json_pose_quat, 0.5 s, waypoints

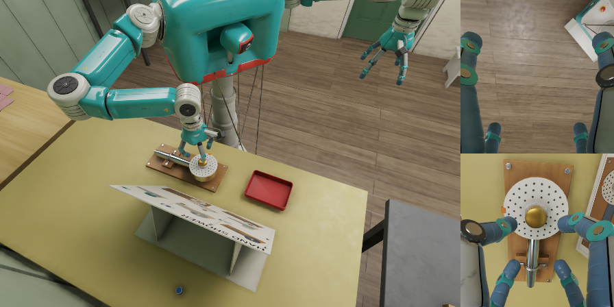R 373 -257 150, 1 0 -100, 0 -100 0, 57, tips 0 -35 123, 36 0 123, 0 36 123, -36 0 123. L 467 344 326, 0 0 -100, 0 -100 0, 126, tips 0 73 123, 73 0 123, 0 -73 123, -73 0 123. Base. Camera 860 -362 792, -54 24 -81, 44 90 -2
{"right": {"position": [0.373, -0.257, 0.150], "rotation": [0.000, 1.000, 0.000, 0.003], "gripper": 0.057, "thumb": [0.000, -0.035, 0.123], "index": [0.036, 0.000, 0.123], "middle": [0.000, 0.036, 0.123], "ring": [-0.036, 0.000, 0.123]}, "left": {"position": [0.467, 0.344, 0.326], "rotation": [0.000, -1.000, 0.000, 0.001], "gripper": 0.126, "thumb": [0.000, 0.073, 0.123], "index": [0.073, 0.000, 0.123], "middle": [0.000, -0.073, 0.123], "ring": [-0.073, 0.000, 0.123]}, "base": [0.000, 0.000, 0.000]}

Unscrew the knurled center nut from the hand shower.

{"right": {"position": [0.376, -0.252, 0.120], "rotation": [0.002, 0.999, -0.037, 0.002], "gripper": 0.010, "thumb": [0.000, -0.011, 0.116], "index": [0.005, 0.000, 0.112], "middle": [0.000, 0.005, 0.113], "ring": [-0.005, 0.000, 0.112]}, "left": {"position": [0.467, 0.345, 0.326]}}
